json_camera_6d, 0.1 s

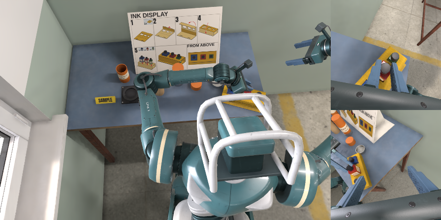R 526 -229 1048, -54 1 84, 53 -78 34, 90. L 365 -105 1116, 72 18 67, 17 89 -42, 21. Base. Camera 1094, -4 -43 -90
{"right": {"position": [0.526, -0.229, 1.048], "rotation": [-0.662, -0.625, -0.414, 0.525, -0.781, 0.339], "gripper": 0.090}, "left": {"position": [0.365, -0.105, 1.116], "rotation": [0.668, -0.423, -0.612, 0.174, 0.889, -0.423], "gripper": 0.021}, "base": [0.000, 0.000, 0.000]}

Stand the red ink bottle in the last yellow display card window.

{"right": {"position": [0.526, -0.229, 1.048], "rotation": [-0.662, -0.625, -0.414, 0.525, -0.781, 0.339], "gripper": 0.090}, "left": {"position": [0.365, -0.101, 1.120], "rotation": [0.668, -0.428, -0.609, 0.183, 0.888, -0.423], "gripper": 0.010}, "base": [0.000, 0.000, 0.000]}
